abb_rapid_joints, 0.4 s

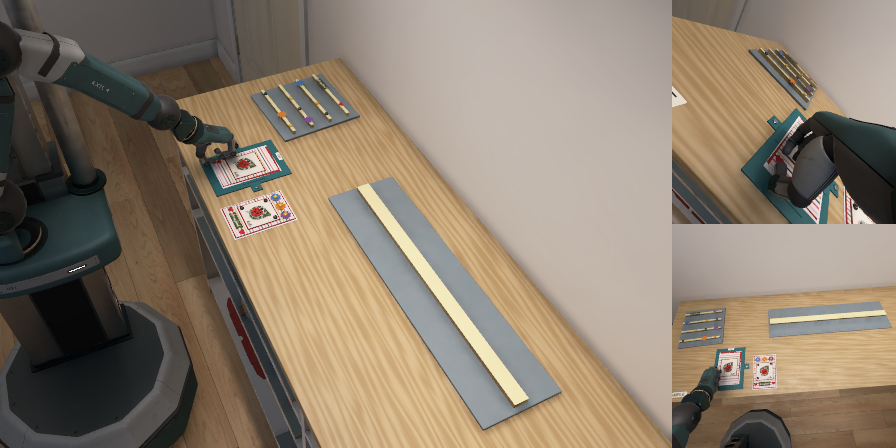R joints -98 13 126 4 0, -23 480 7, 0 0 -100, -14 99 0, 5, tips 17 32 106, 18 62 108, 7 43 73. Torso joints 470. Base. Camera 1180 242 1063, -62 28 -73, 41 91 0
MoveAbsJ [-98.0,12.7,125.9,4.5,0.0], vmax, fine, tool0;
g_MoveTo 5.4;
Set_thumb [17.4,32.2,106.2];
Set_index [17.9,61.8,107.7];
Set_middle [6.5,43.3,72.7];
Set_torso [470.4];
Set_base [0.0,0.0,0.0];

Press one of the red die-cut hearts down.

MoveAbsJ [-98.0,12.5,125.9,4.7,0.0], vmax, fine, tool0;
g_MoveTo 5.2;
Set_index [17.5,61.1,107.6];
Set_middle [5.7,43.3,73.8];
Set_base [-0.1,0.0,0.0];
